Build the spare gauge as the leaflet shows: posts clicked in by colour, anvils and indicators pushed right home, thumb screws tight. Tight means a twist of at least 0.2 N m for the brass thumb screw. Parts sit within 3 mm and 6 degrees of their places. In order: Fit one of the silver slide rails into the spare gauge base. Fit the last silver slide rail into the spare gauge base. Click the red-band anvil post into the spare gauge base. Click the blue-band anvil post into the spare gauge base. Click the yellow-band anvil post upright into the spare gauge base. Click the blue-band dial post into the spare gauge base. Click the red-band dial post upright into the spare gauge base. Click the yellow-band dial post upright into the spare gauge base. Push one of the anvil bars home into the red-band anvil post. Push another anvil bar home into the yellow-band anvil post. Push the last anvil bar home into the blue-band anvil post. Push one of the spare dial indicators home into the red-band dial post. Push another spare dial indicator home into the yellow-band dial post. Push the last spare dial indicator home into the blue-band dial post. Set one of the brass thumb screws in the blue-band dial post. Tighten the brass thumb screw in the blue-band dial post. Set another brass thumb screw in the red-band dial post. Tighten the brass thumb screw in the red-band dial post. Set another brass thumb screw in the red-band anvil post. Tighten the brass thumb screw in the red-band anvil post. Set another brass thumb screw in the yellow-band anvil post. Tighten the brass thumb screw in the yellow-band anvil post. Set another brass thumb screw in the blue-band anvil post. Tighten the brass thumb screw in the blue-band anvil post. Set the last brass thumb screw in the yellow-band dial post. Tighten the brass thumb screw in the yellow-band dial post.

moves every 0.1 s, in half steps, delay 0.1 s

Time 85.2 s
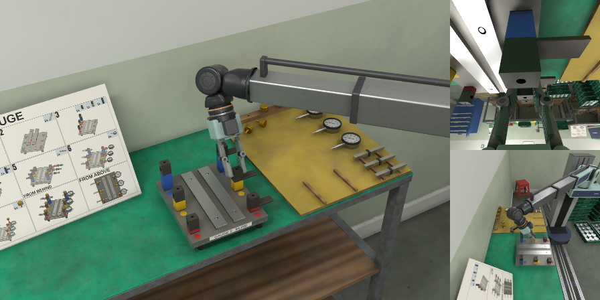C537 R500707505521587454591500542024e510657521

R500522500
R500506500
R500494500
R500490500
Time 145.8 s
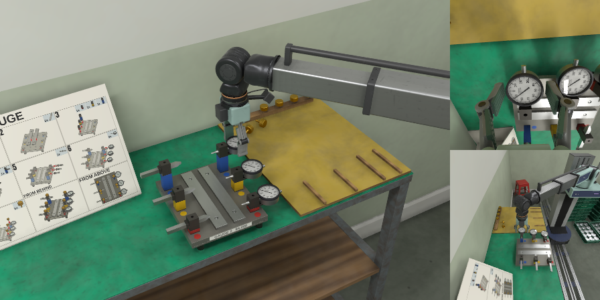C537 R501704526500600500543500410066e523647516

hold
hold
R502474501
R504448506501504503500
R515428535507516510500
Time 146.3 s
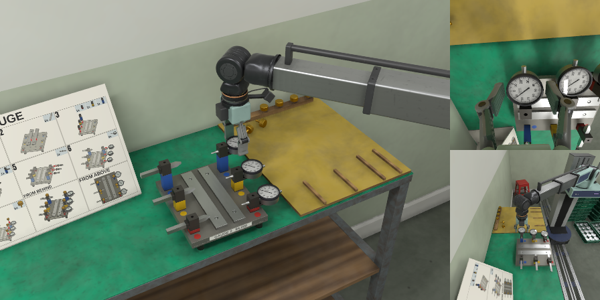C537 R501702526500600500543500410066e524647516

R530430570513532519471
R544450610517550530500
R554470637519564540500
R559486650520572548500
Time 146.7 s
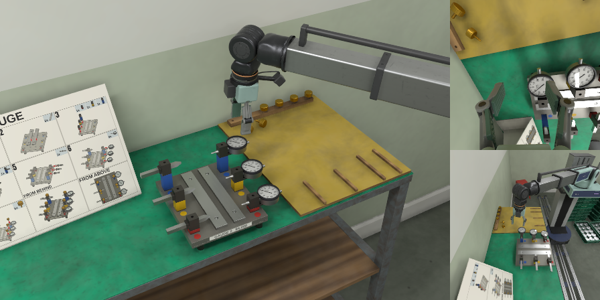C537 R505692537490599508525510404060e531637521

R561496655519576555500
R562504653515576559500
R561518651511574562500
R555546639508570565500
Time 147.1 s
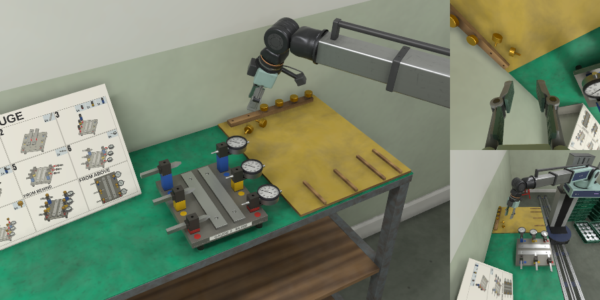C537 R515691562468592525480519404037e551639533

R547574620504564563500
R534598586502552558500
R522604554500540548500
R512594527500526535500
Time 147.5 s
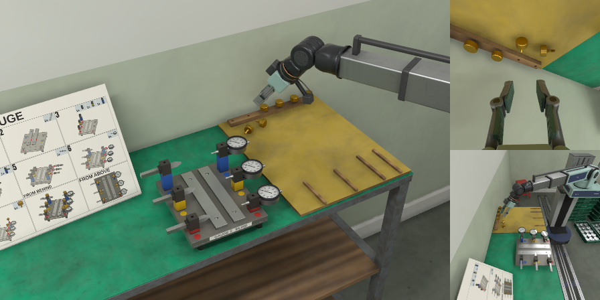C537 R522702580451577541444508418037e568655542

R506576511499516522500
R501550503
R500528500
hold
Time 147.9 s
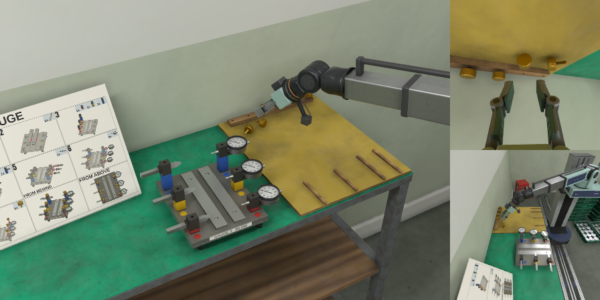C537 R523714583446571545436500423037e573670542

hold
hold
hold
R500520500
R500540500500502500500
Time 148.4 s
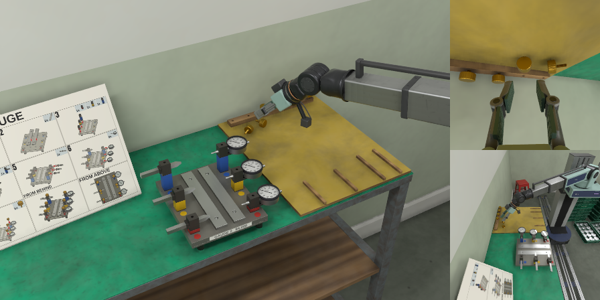C537 R523715583446571545436500423037e573671541

R500556500
R500558500
R501544498
hold
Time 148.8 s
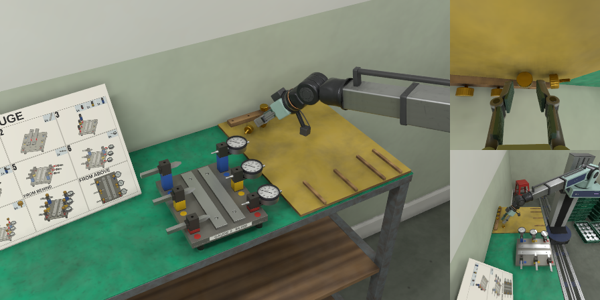C537 R523723583446571546435500424037e573677541

hold
R500502500500500500463
hold
hold
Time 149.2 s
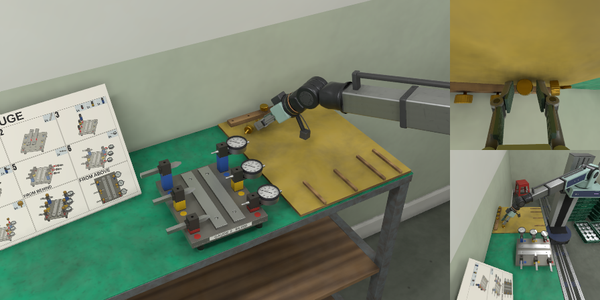C537 R523725583446571546435500424031e573680541

hold
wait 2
R500472500501498498500
R500442500505494494500
R500400500519482478500
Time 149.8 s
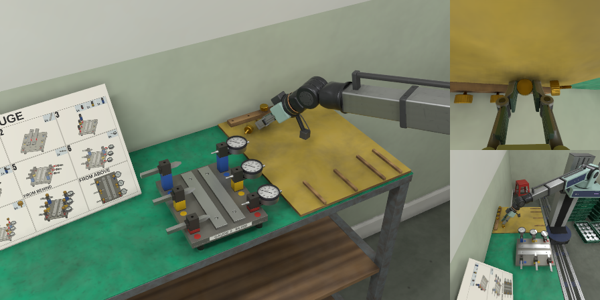C537 R523725583446571546435500424024e573680541

R498370495534466458500
R489352480549448436500
R480350458556436420500
R464372424559426408500
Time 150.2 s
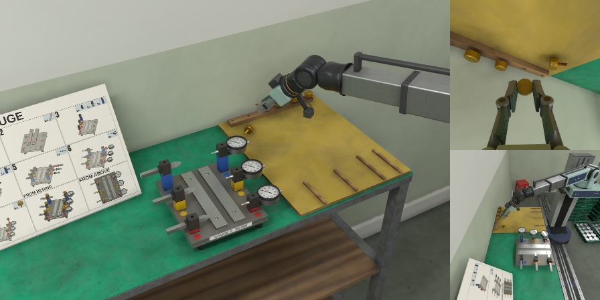C537 R523707582452573548450523416024e570663539

R447404395559420399500
R432442368557416394500
R425470356553414388500
R424488349545412386500
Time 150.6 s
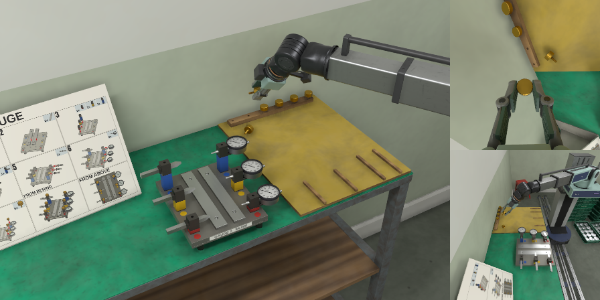C537 R516689568470577556510561422024e555646523

R423496346537414385500
R423500346529420388500
R423500351523426392500
R429500362516438406500
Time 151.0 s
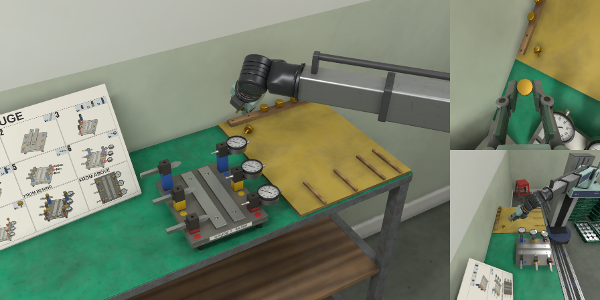C537 R504688543490576565577547457024e533645499

R438502380511450424500
R456514412506466448500
R474526446504478467500
R487526475501488483500
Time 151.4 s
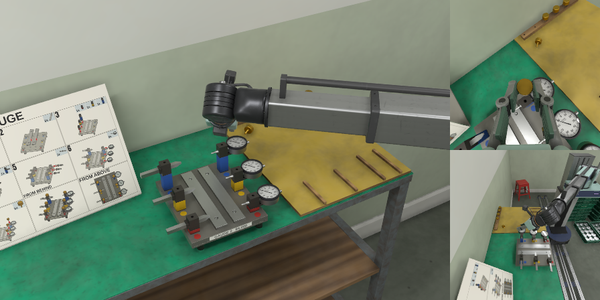C537 R493688523504572570599507487024e515648479

R495520491
hold
R499504497
hold
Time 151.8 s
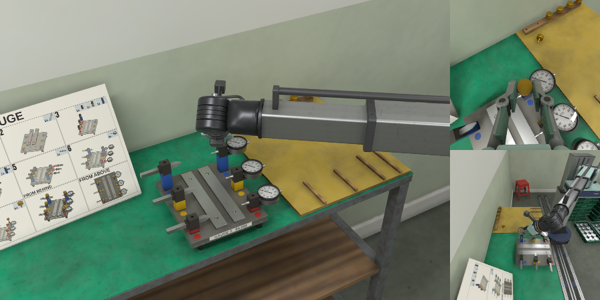C537 R492692520506571571600500492024e513651476

hold
hold
R500508500
R500514500
R500520500
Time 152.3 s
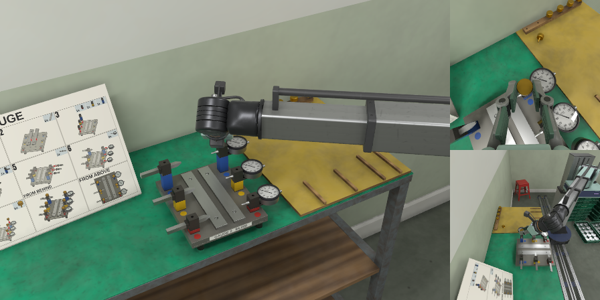C537 R491692520505571570600500492024e513651476

R500520500
R500516500
R500514500
hold
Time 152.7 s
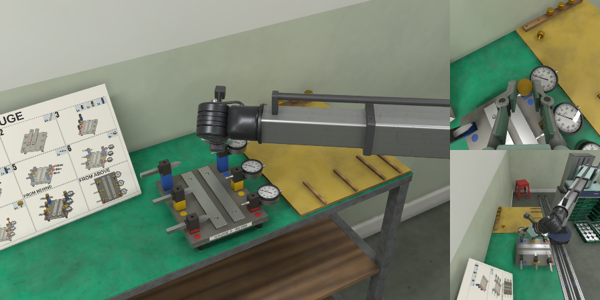C537 R491695520505571571600500492024e513654476

hold
hold
R500504500500500500510
R500504500500500500509
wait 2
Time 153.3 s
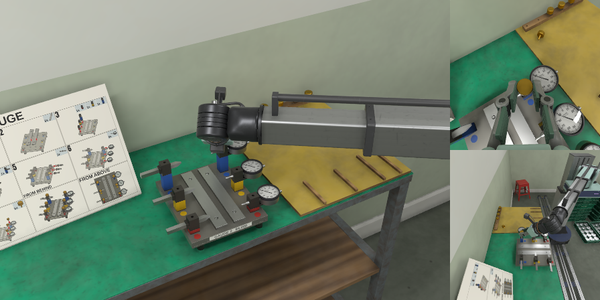C537 R491696520505571571600500492025e513655476

hold
hold
R502500501490478498500
R504498502473440497500
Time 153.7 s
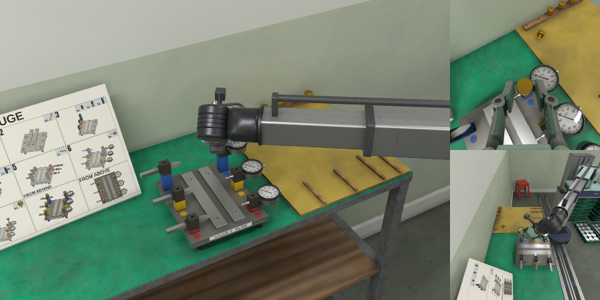C537 R491696520505571571600500492034e513655476

R507498503458402492500
R508494506451382487500
R504494506450374480500
R501494507455372473500
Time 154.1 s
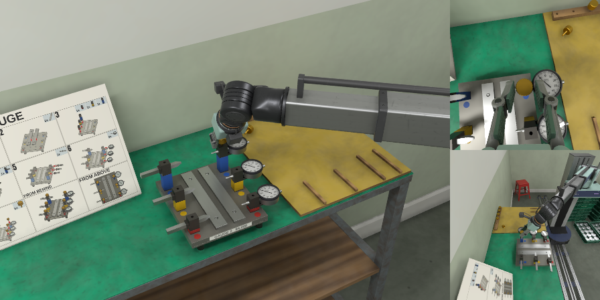C537 R492696520480585549591498541034e526649484

R499494508458386468500
R497496507462422463500
R494498504464460457500
R494500504468486455500
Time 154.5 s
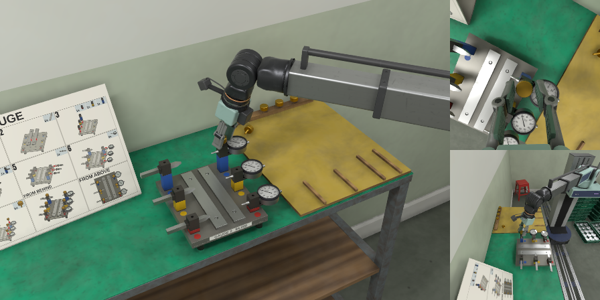C537 R492696521478596515555499584034e530642503

R495498502471502458466
R497498501480516471500
R499498502490544484500
R500500500496586494500
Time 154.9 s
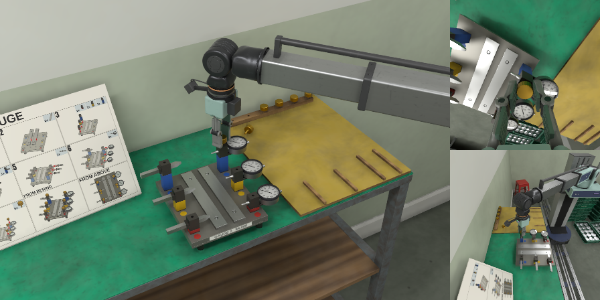C537 R492696522498600501556500583025e516640512

R500500500498624499500
R500500500500648500500
R500500500500658500500
R500500500500660500500
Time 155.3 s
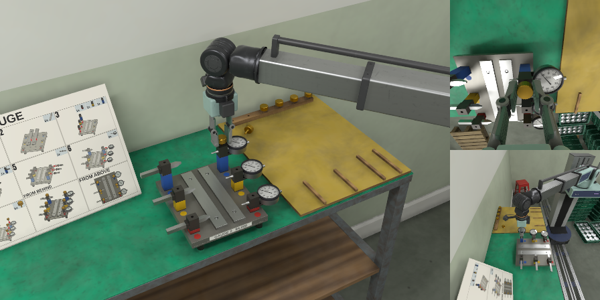C537 R492696522500600500595500532024e515640513

R500500500500662500500
R500500500500662500500
R500500500500662500500
R500500500500662500500
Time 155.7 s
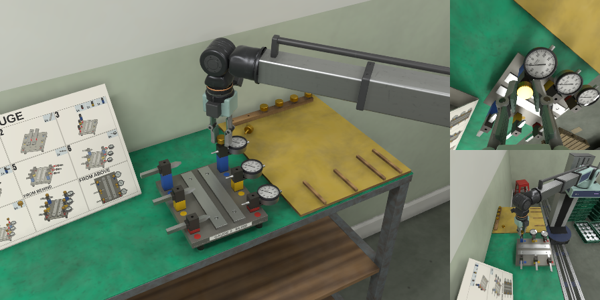C537 R492696522500600500585500447024e515640513

R500500500500662500500
R500500500500662500500
R500500500499662502500
R500500500499662502500
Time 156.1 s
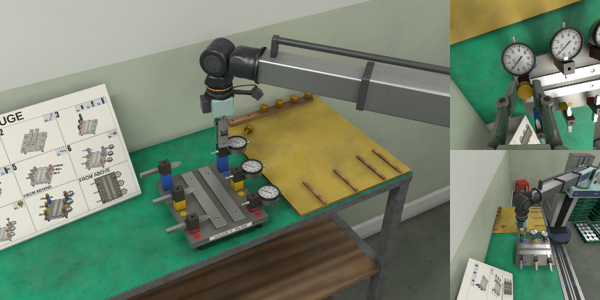C537 R492696522500600500512500401024e515640513

R500500500500662500500
R500500500500662500500
R500500500500662500500
R500500500500662500500
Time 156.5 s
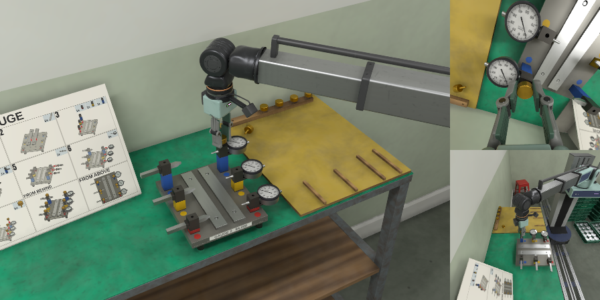C537 R492696522500600500430500429024e515640513

R500500500500662500500
R500500500500662500500
R500500500500662500500
R500500500500662500500
